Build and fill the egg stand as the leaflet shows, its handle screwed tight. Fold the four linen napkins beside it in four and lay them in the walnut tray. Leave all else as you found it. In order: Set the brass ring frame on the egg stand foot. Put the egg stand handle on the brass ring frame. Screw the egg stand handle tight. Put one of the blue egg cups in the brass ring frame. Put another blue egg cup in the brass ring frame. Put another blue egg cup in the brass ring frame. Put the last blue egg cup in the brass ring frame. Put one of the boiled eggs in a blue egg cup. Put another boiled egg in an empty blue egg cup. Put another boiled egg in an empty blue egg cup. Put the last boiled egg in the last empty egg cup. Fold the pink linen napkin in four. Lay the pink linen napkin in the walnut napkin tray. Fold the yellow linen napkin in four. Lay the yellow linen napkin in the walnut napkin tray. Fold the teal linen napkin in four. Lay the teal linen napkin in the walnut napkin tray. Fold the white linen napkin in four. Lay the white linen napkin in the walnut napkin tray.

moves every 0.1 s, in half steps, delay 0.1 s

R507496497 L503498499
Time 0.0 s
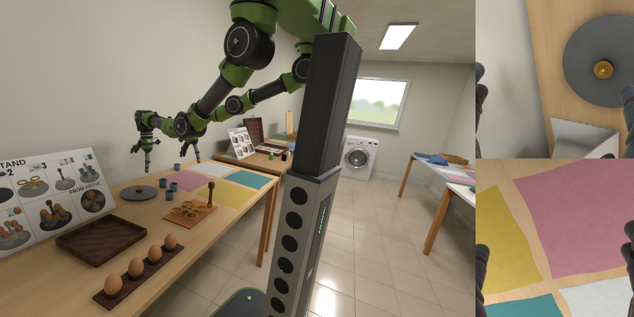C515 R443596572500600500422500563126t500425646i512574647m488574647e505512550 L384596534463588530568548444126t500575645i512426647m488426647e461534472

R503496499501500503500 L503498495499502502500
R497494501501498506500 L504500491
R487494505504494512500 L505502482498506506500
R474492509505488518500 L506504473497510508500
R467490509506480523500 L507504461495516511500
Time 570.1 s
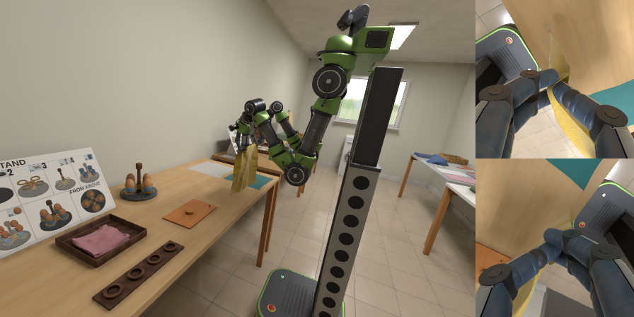C515 R540565582492599494598509517000t500498644i512498646m488502648e621573575 L514565524499599510445491583000t500503646i512495647m488494647e578573477

hold
hold
hold
R503498499
hold
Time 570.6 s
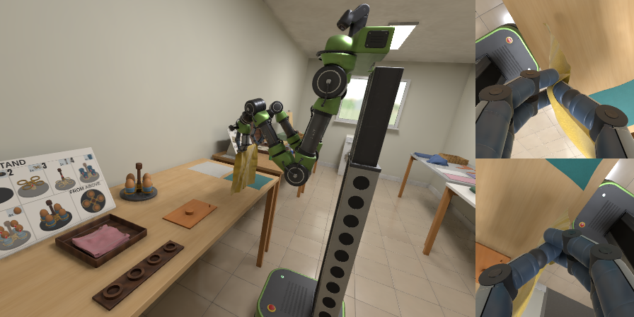C515 R540565582492599494598509517000t500498644i512498646m488502648e621573575 L514565524499599510444491583000t500503646i512495647m488494647e578573477

hold
hold
hold
hold
hold
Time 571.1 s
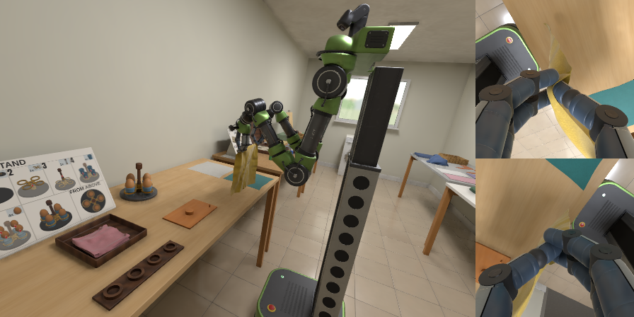C515 R540565582492599494598509517000t500498644i512498646m488502648e621573575 L514565524499599510444491583000t500503646i512495647m488494647e578573477

hold
hold
hold
hold
hold
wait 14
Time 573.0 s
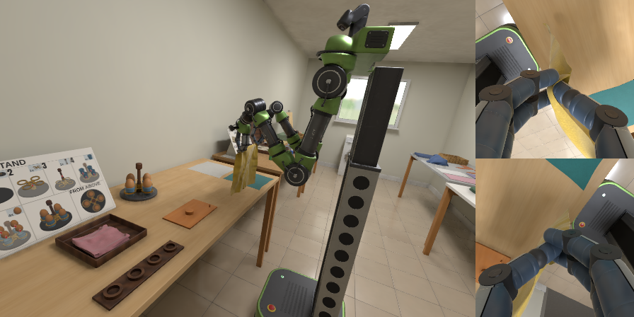C515 R540565582492599494598509517000t500498644i512498646m488502648e621573575 L514565524499599510444491583000t500503646i512495647m488494647e578573477

hold
hold
hold
hold
hold
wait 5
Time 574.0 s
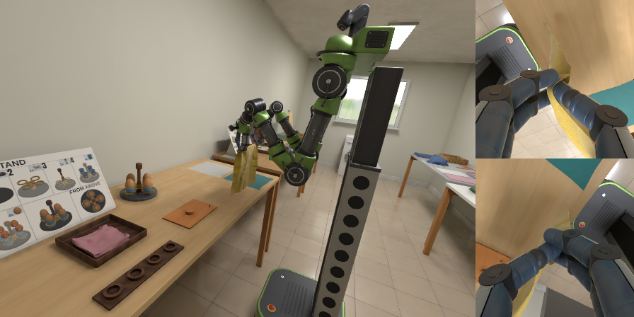C515 R540565582492599494598509517000t500498644i512498646m488502648e621573575 L514565524499599510444491583000t500503646i512495647m488494647e578573477

hold
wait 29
R503502499 L503500499
R503504499 L503504499500502500500
R503510499 L503510499
R502514501501500498500 L500514500497504501500
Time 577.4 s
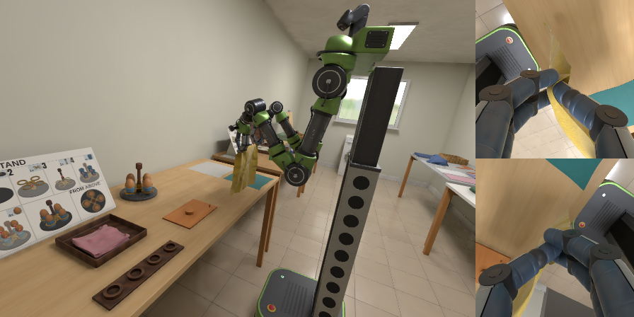C515 R540565582492599494598509517000t500498644i512498646m488502648e621573574 L514565524499599510445491583000t500503646i512495647m488494647e578573477

R499522502502500497500 L500520500496504499500
R496526502 L496526502496506499500
R491530503501500496500 L491530503497504498500
R486530507499500494500 L486530507498502496500
R479528510 L480528508
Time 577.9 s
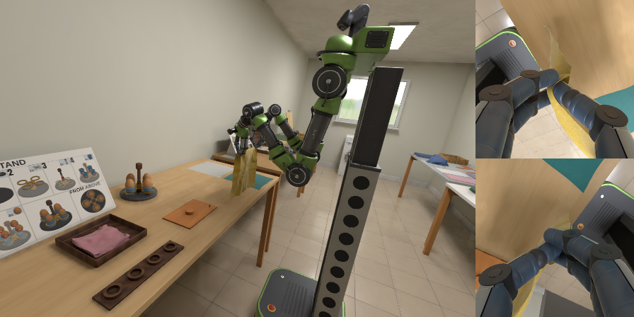C515 R539570582494600495598507517000t500498644i512498646m488502648e623573574 L513570525500600507447494585000t500503646i512495647m488494647e579573476

R475526512499500497500 L476526510499500497500
R474524514499500497500 L473526511499500497500
R475524512 L473524511
R475524512 L473524511498500499500
R475524512 L473524511
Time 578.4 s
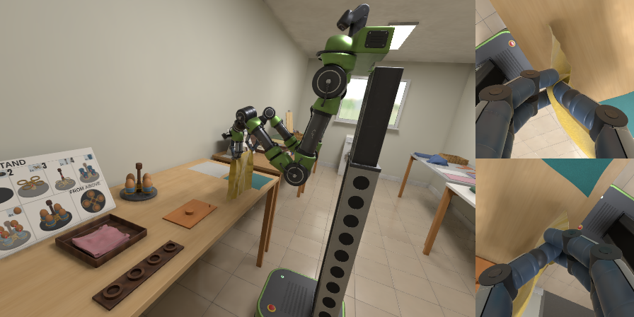C515 R534576585497600494598504517000t500498644i512498646m488502648e620573575 L508576527503600507447496585000t500503646i512495647m488494647e577573477

R475524512 L473524511
R475524512500500500500 L473524511
R473524511 L473524511
R473524511 L473522511
R473524511 L473522511
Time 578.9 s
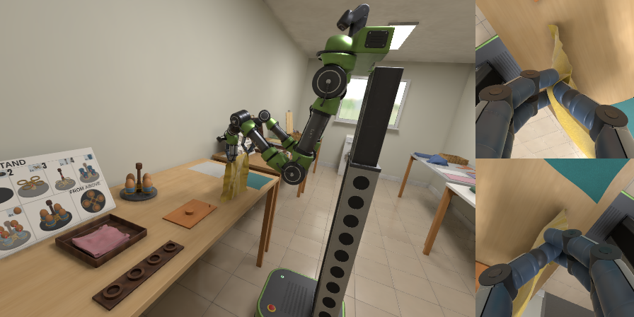C515 R528582587497600494598504517000t500498644i512498646m488502648e618572576 L502582530503600506447497585000t500503646i512495647m488494647e575572479

R475524512 L473522511
R474524514 L474524509
R474524514 L473524511
R474524514 L473524511
R475524512 L473524511
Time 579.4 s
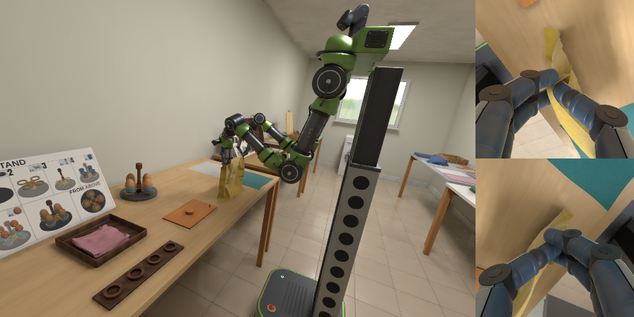C515 R521587590497600494598504517000t500498644i512498646m488502648e615571577 L496587533503600506447497585000t500503646i512495647m488494647e572572480

R475524512 L476526510
R475526512 L476526510
R476526510 L476526510
R478526512 L474524509
R476526510 L474526509
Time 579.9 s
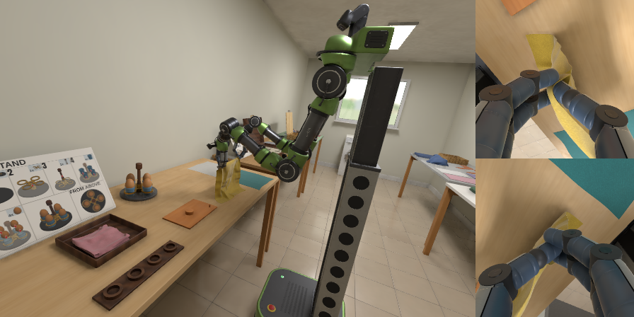C515 R516593593498600494598504517000t500498644i512498646m488502648e612571578 L490593535503600506447497585000t500503646i512495647m488494647e569571481

R475526512 L476526510
R476526510 L476526510
R478526512 L476526510
R478526512 L476526510
R478526512 L477526509
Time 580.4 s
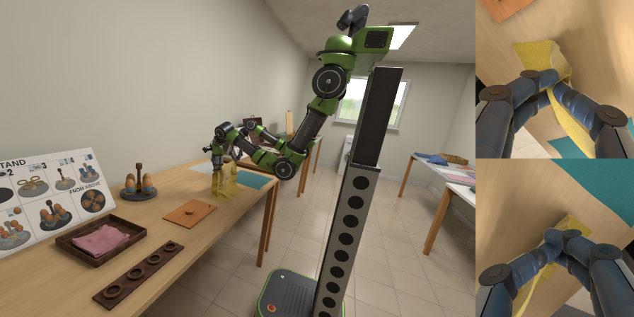C515 R510599595497600494598504517000t500498644i512498646m488502648e609570579 L484599538503600506447497585000t500503646i512495647m488494647e566570483

R479526510 L477524509
R480524508 L480522508
R483520508 L484520506
R487516508 L488516504
R492510504 L491510503
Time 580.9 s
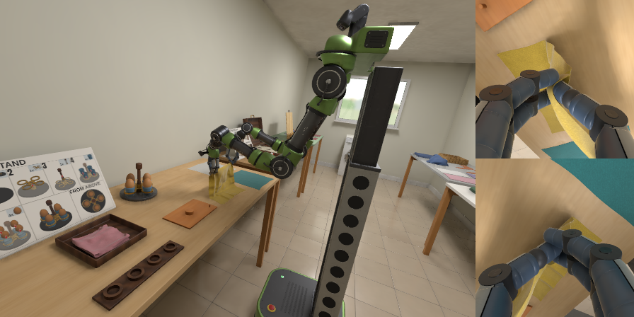C515 R505604597497600494598504517000t500498644i512498646m488502648e606569580 L480604540503600506447497585000t500503646i512495647m488494647e563569484

R496506502 L496506502
hold
hold
hold
hold
hold
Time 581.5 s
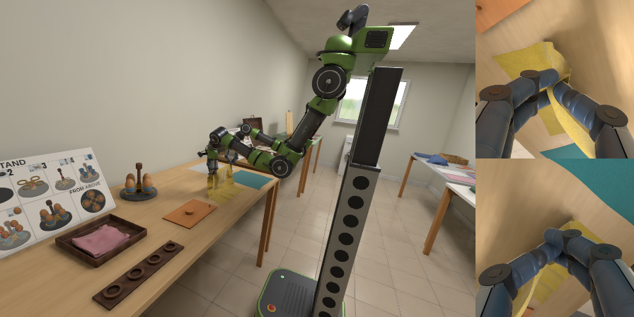C515 R504605598497600494598504517000t500498644i512498646m488502648e605568580 L479605540503600506447497585000t500503646i512495647m488494647e562569485

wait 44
R502500501 L500500500
R501502503 L497500501
R498506503 L493504503
R496510502 L491506503
R496516502 L488510507
R498518499501500503500 L486512507
R510514492504500505500 L486518507
